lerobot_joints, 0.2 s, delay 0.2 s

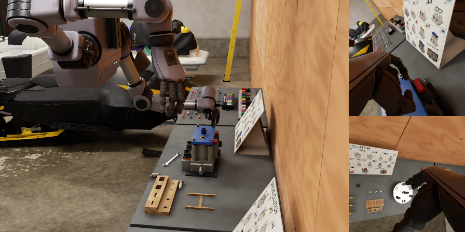R joints 1 118 97 -71 82 -137, 377 -456 1452, -40 23 -89, 71 -54 -46, 96, tips 15 -12 123, 26 105 124, 5 106 125, -16 106 122, -40 102 103. L joints 9 18 79 -19 -83 83, 453 505 1007, 0 -1 -100, -10 -99 1, 11, tips 16 -28 108, 22 -64 110, 5 -43 74, -11 -40 66, -27 -38 59. Torso joints 698. Base. Camera 575 -1444 1753, -16 93 -33, 99 16 -2
{"right_j1.pos": 0.7, "right_j2.pos": 118.2, "right_j3.pos": 97.2, "right_j4.pos": -70.6, "right_j5.pos": 82.0, "right_j6.pos": -137.3, "right_grip.pos": 100, "right_thumb_x.pos": 15.1, "right_thumb_y.pos": -12.1, "right_thumb_z.pos": 123.1, "right_index_x.pos": 25.9, "right_index_y.pos": 105.4, "right_index_z.pos": 124.4, "right_middle_x.pos": 5.0, "right_middle_y.pos": 106.3, "right_middle_z.pos": 125.3, "right_ring_x.pos": -16.1, "right_ring_y.pos": 106.2, "right_ring_z.pos": 121.7, "right_little_x.pos": -39.7, "right_little_y.pos": 102.0, "right_little_z.pos": 103.2, "left_j1.pos": 8.9, "left_j2.pos": 17.6, "left_j3.pos": 79.4, "left_j4.pos": -19.0, "left_j5.pos": -83.4, "left_j6.pos": 83.4, "left_grip.pos": 11, "left_thumb_x.pos": 16.1, "left_thumb_y.pos": -28.4, "left_thumb_z.pos": 107.9, "left_index_x.pos": 22.4, "left_index_y.pos": -64.3, "left_index_z.pos": 110.0, "left_middle_x.pos": 5.0, "left_middle_y.pos": -43.5, "left_middle_z.pos": 74.0, "left_ring_x.pos": -11.3, "left_ring_y.pos": -39.8, "left_ring_z.pos": 66.1, "left_little_x.pos": -27.0, "left_little_y.pos": -37.5, "left_little_z.pos": 59.4, "t1.pos": 697.6, "forward.pos": 0.0, "left.pos": 0.0, "turn_left.pos": 0.0}

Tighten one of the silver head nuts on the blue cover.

{"right_j1.pos": 0.8, "right_j2.pos": 118.2, "right_j3.pos": 97.2, "right_j4.pos": -70.6, "right_j5.pos": 82.1, "right_j6.pos": -137.3, "right_grip.pos": 100, "right_thumb_x.pos": 15.0, "right_thumb_y.pos": -12.0, "right_thumb_z.pos": 123.1, "right_index_x.pos": 25.9, "right_index_y.pos": 105.4, "right_index_z.pos": 124.4, "right_middle_x.pos": 5.0, "right_middle_y.pos": 106.3, "right_middle_z.pos": 125.3, "right_ring_x.pos": -16.1, "right_ring_y.pos": 106.2, "right_ring_z.pos": 121.8, "right_little_x.pos": -39.7, "right_little_y.pos": 102.0, "right_little_z.pos": 103.2, "left_j1.pos": 15.9, "left_j2.pos": 21.1, "left_j3.pos": 66.0, "left_j4.pos": -16.1, "left_j5.pos": -89.6, "left_j6.pos": 100.3, "left_grip.pos": 10, "left_thumb_x.pos": 16.0, "left_thumb_y.pos": -27.8, "left_thumb_z.pos": 107.9, "left_index_x.pos": 22.4, "left_index_y.pos": -64.4, "left_index_z.pos": 110.0, "left_middle_x.pos": 5.0, "left_middle_y.pos": -43.5, "left_middle_z.pos": 73.5, "left_ring_x.pos": -11.3, "left_ring_y.pos": -39.8, "left_ring_z.pos": 65.9, "left_little_x.pos": -27.1, "left_little_y.pos": -37.6, "left_little_z.pos": 59.1, "t1.pos": 697.5, "forward.pos": -0.2, "left.pos": -0.1, "turn_left.pos": 0.0}
